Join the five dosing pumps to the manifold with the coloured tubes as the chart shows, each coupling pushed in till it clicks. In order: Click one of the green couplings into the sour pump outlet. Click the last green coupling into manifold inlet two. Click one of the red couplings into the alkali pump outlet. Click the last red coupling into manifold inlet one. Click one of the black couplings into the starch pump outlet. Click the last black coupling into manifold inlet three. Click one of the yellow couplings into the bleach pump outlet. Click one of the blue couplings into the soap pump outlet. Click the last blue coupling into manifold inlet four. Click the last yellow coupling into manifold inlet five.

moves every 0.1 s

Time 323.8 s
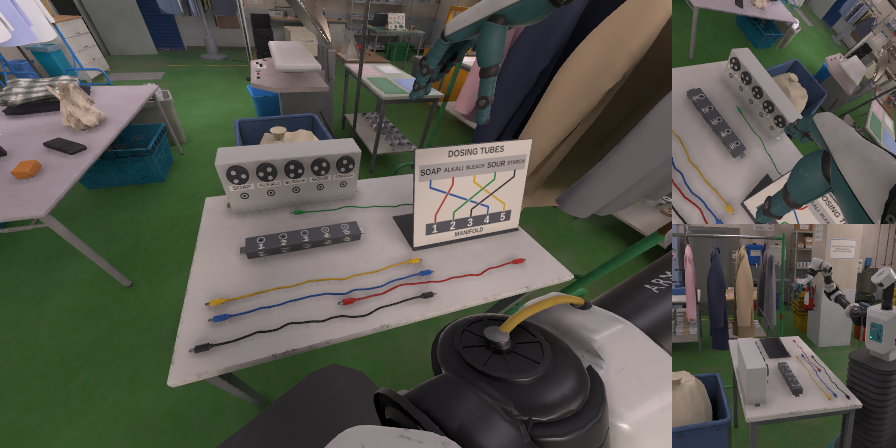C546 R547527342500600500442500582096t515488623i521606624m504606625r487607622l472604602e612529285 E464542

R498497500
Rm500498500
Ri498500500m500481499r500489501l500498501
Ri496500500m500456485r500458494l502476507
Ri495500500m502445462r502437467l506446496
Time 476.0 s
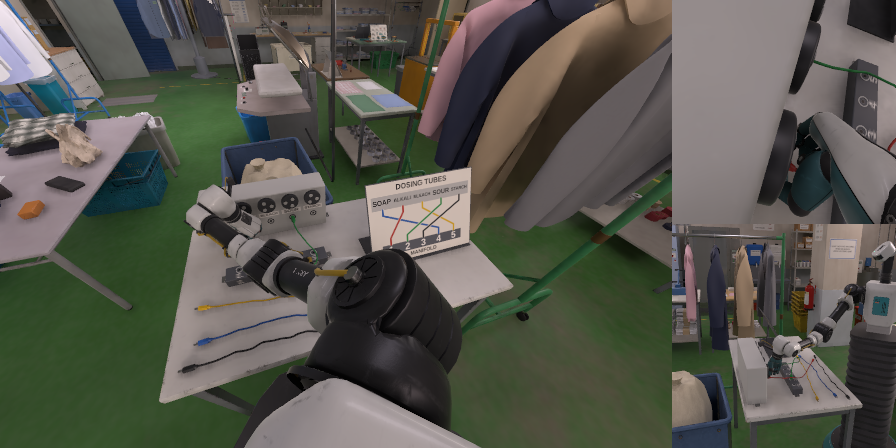C545 R422656394458588521591540512002t518534607i518556609m507545563r490543555l477542551e471604319 E433545

R507499485501498501500t501517489i504482487m500500499l501500499
R507500486501498500500t500512492i503485490m500500498r500501499
R507500488501498500500t500510494i502487492m500500499
R504499492i502487492
Rm500500501r500500501
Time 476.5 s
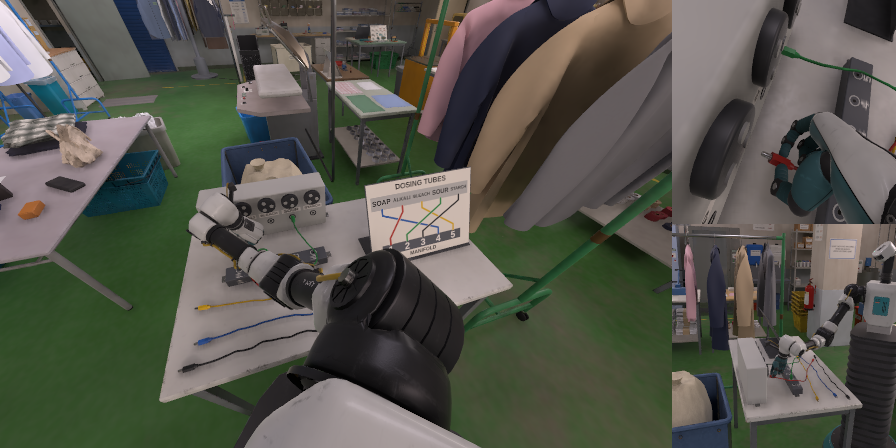C545 R425657389457588521590541515003t518533607i522556610m507545561r490544555l478542550e477612316 E433545

hold
hold
R495501497502490495500
R489503496504480489500
R485505494505476485500t502512492i500486491r500499500l500500501
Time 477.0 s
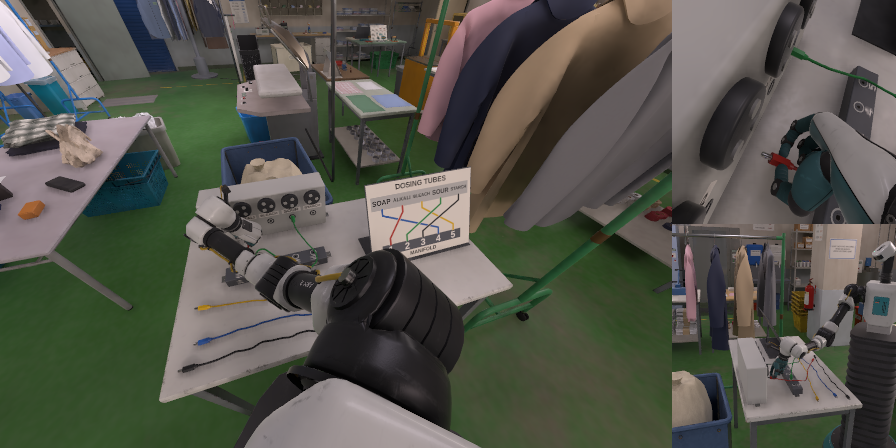C545 R422658388461590518590533529003t518533607i522556610m507545562r490544556l478542550e474611314 E433545

R485506494505476485500t502515491i500484489
R486509493505476485500t502517489i502482487
R487510492504477485500t502519487i505481486
R489515492502478484500t502521486i505479484
R490519493501480485500i505479485
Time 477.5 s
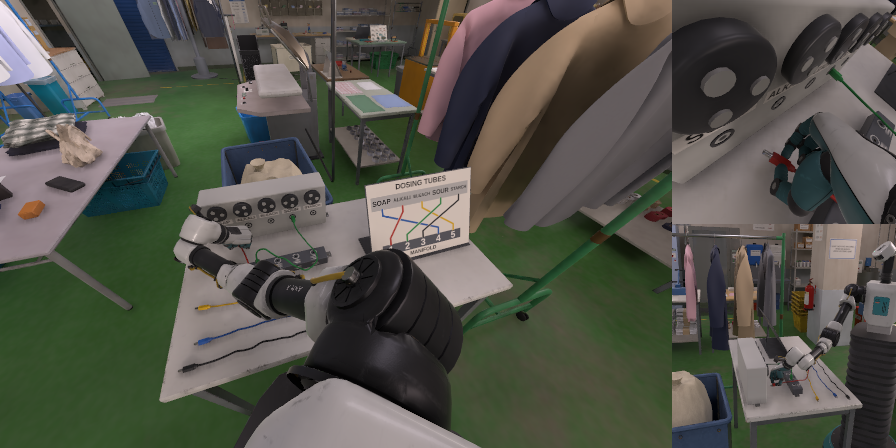C545 R416665385482598510574506567002t519533607i518556609m507545562r490543556l478542551e465607309 E433545

R494521495500487491500i505479484
R498519497500494497500t503523484i506477482
R501511499
Rt502521485i505479484
R500498499500500500500t501517489i504482488r499501499l500500499
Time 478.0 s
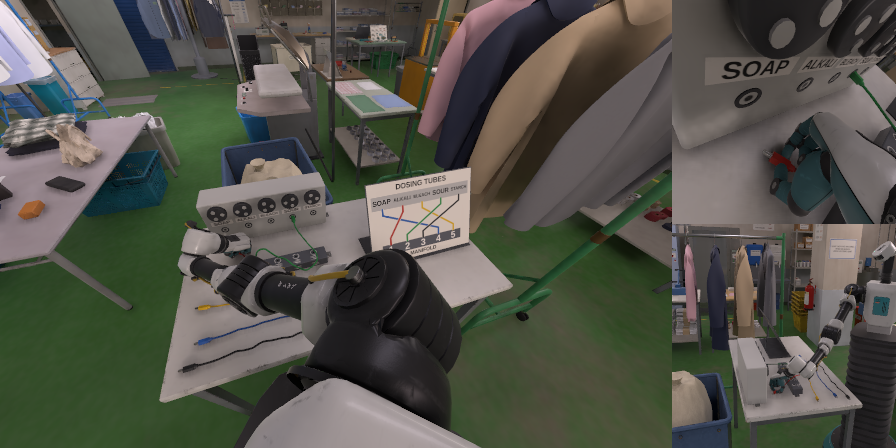C545 R414673384490599509565500576002t519533607i518556609m507545562r490543556l478542551e461603308 E433545

Rt500513492i503486491m500500499
Rt500510493i502488492
Rt500509494i502490494
Rt500503498i499495497m500500501
Rt501499500i496500500m500500501
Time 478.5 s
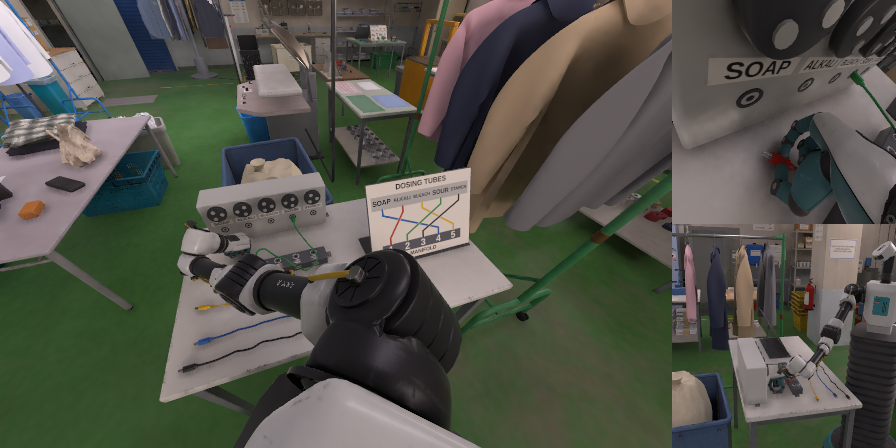C545 R414673384490599508565500576003t518533607i520557610m507545561r489544555l477542550e460602309 E433545

Rt501497500i499502500
Rt500495500i499505499
Rt499491499i498513498m500499505r500498504l501498502
Rt498492500i498511498m500499506r501496505l501498506
Rt499498499i499506499m500500506r500498505l501498504
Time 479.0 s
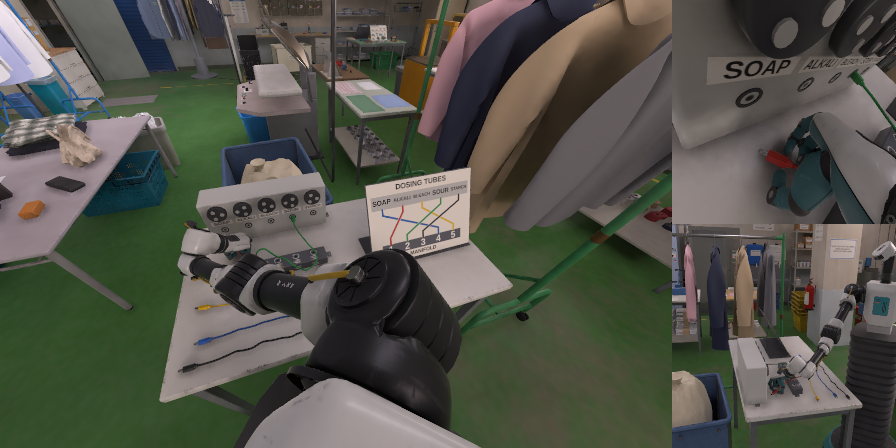C545 R414673384490599508566500576017t518524607i517568608m507544566r490541558l478541552e460602309 E433545

Ri499500500m499500506r500498504l501499506
Rt500503500i500499500m499500505r500500506
Ri500499500m500499504l501499504
R501497499m500499503l500500502
R501496499l500500501
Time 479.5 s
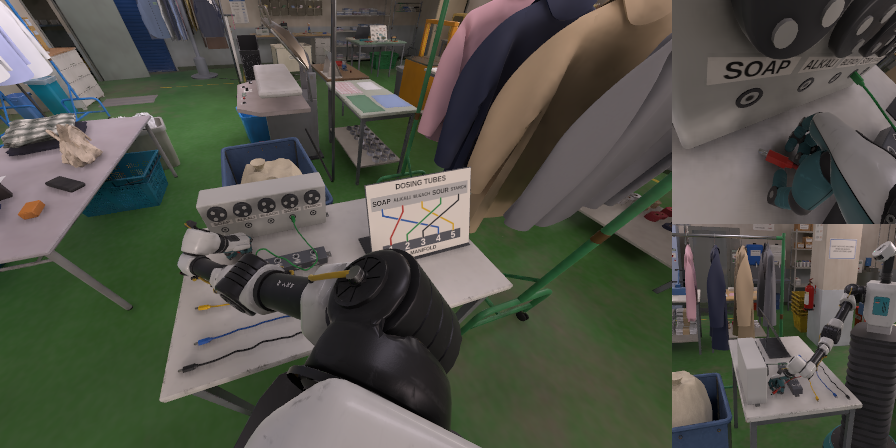C545 R414673384490599508566500576014t518526607i517568608m506543573r490540565l479539559e460602309 E433545

R501494498m500500501
R502492498
R501493498
hold
hold
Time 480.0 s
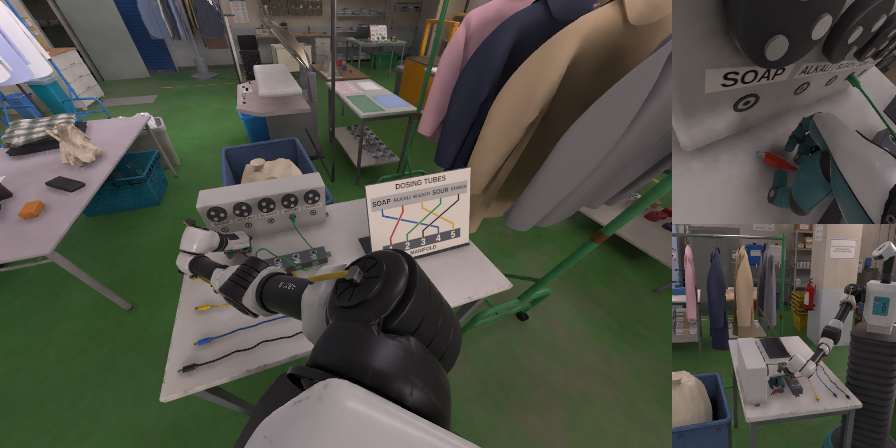C545 R414671384490599508566500576014t518527607i517568608m506543574r490540566l478539559e462604308 E433545

R499500499502501504500
R497501500503503508500
R498503500503504509500
R497502500503504509500
R499503499501503506500
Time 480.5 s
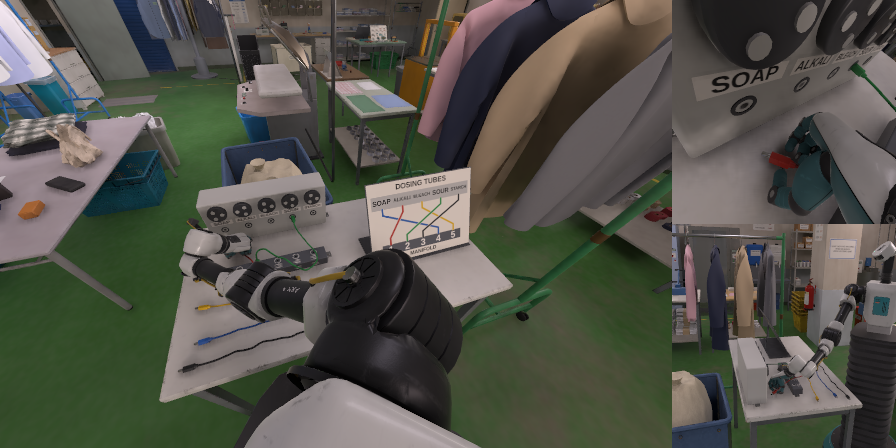C545 R412673384479597513569505572014t518527607i517568608m506543574r490540566l478539559e464607307 E433545

R499501499
hold
hold
hold
Rt500503500i500497500
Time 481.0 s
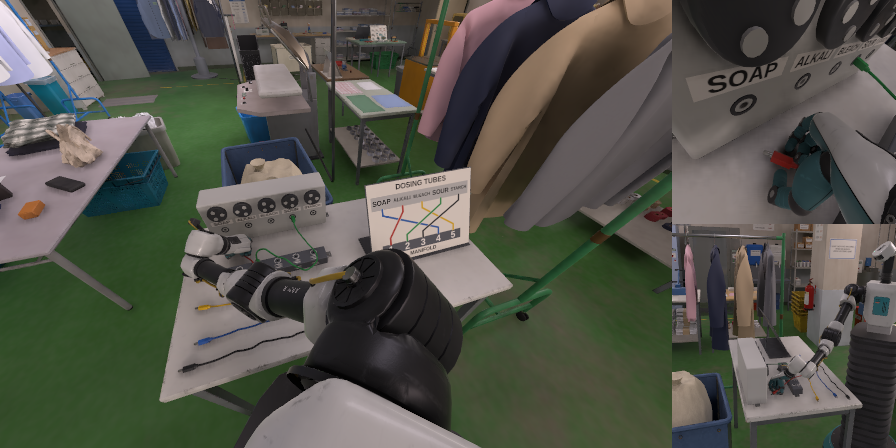C545 R412674385477596513570507572014t518527607i517568608m506543574r490540566l478539559e464607307 E433545

Rt500505500i501495500
hold
Ri501495500
Ri500495500
Rt500501500i500495500
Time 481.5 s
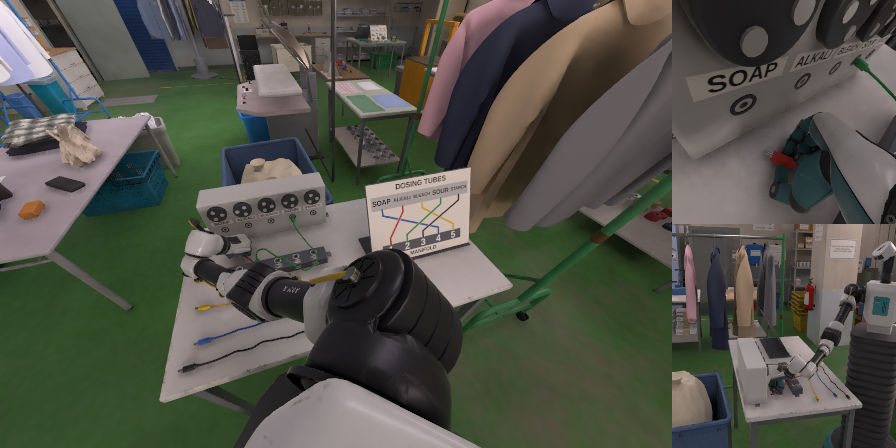C545 R412674385477596513570507572006t518532607i518561608m506543574r490540566l478539559e464607307 E433545

Rt500502500i500495500
Rt500505497i501494497m500500499
Rt502514492i503487492m500500497r500500497l500500498
Rt503523485i505479485l501500497
Rt503523486m500500497r500500497
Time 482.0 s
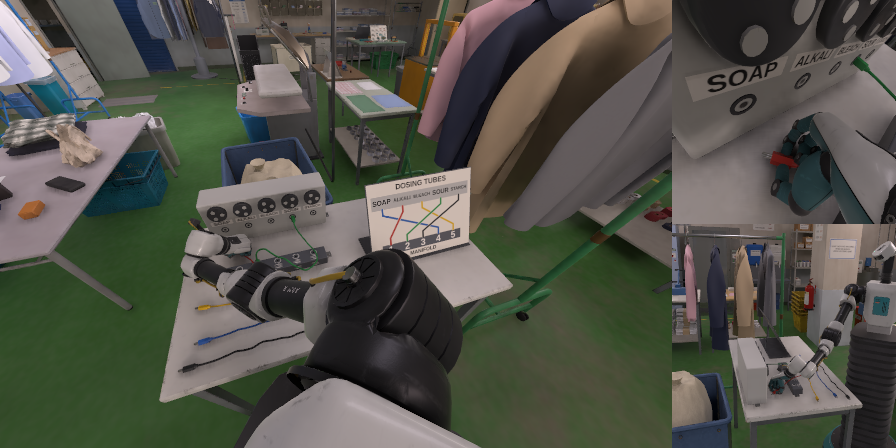C545 R412674384477596513570507572001t517534605i521557606m506543572r490540563l478539558e464607307 E433545

R501494499t503522487m500500497r500500497l501501497
R501490498m500500497
R501485498i505479486m500500497r500500497l500500498
R501480499t504521487m500500497r500501497l500500498
R501475499
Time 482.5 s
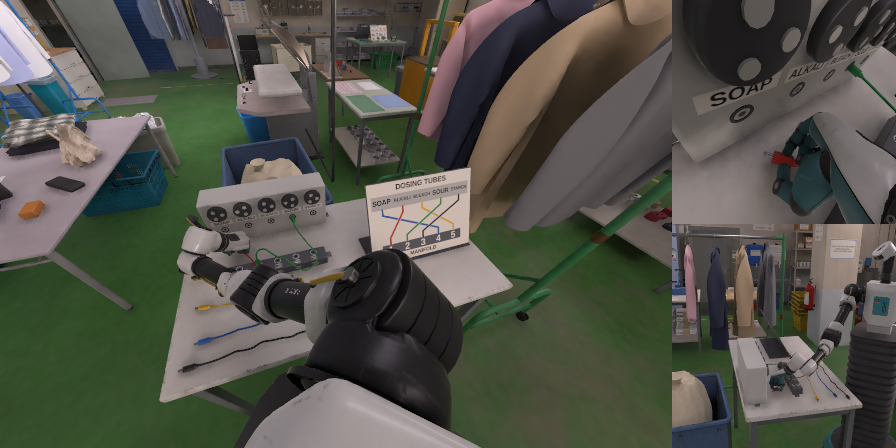C545 R412668384477596513570507572000t516535605i518557607m506543567r490540559l479540554e466609307 E433545

R501472499m500500497r500501498l500501498
R501479499
R501490499m500501498r500501498l500501498
hold
hold
